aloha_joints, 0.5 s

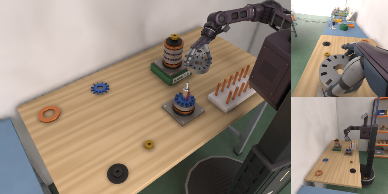R joints 85 15 -88 106 118 -46 4, 299 166 255, -57 14 -81, 10 99 10, 81, tips 10 -9 103, 25 105 96, 3 96 102, -12 94 100, -24 89 85. Torso joints 712. Base. Camera -363 691 891, 64 -26 -72, -38 -92 0
[1.485, 0.264, -1.542, 1.853, 2.060, -0.804, 0.072, 1.00, 0.010, -0.009, 0.103, 0.025, 0.105, 0.096, 0.003, 0.096, 0.102, -0.012, 0.094, 0.100, -0.024, 0.089, 0.085, 0.712, 0.000, 0.000, 0.000]

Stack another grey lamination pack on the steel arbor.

[1.362, 0.028, -1.594, 1.637, 2.046, -0.839, -0.106, 0.70, 0.010, 0.024, 0.104, 0.026, 0.114, 0.088, 0.004, 0.077, 0.104, -0.008, 0.080, 0.103, -0.024, 0.089, 0.085, 0.712, 0.000, 0.000, 0.000]
